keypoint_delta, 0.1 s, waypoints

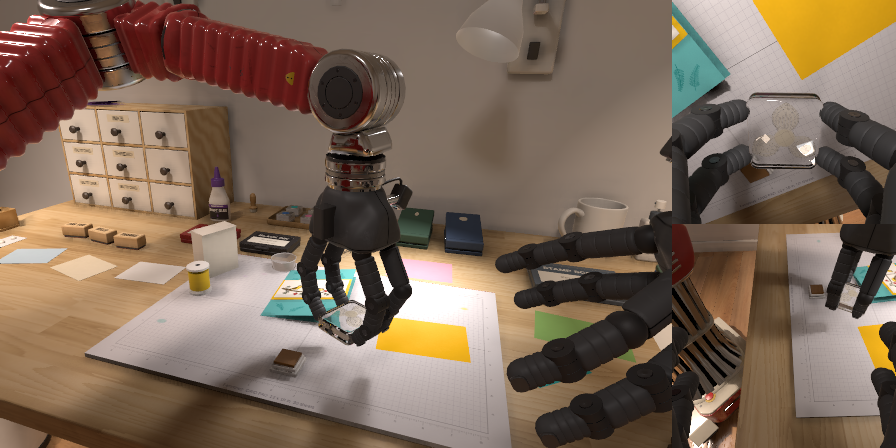R 139 160 245, -81 53 26, 31 0 95, 126, tips 18 -74 147, 18 74 147, -18 74 147, -18 -74 147. L 20 247 397, 0 100 0, 68 0 -73, 46, tips 18 31 146, 18 -31 146, -18 -31 146, -18 31 146. Camera 305, 1 33 94, 100 -2 0

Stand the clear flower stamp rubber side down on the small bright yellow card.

R500500501498498498498500498t500500500i500500500m500499500r500501499 L547500518489500511510500489t500490497i500516496m500516496r500485496
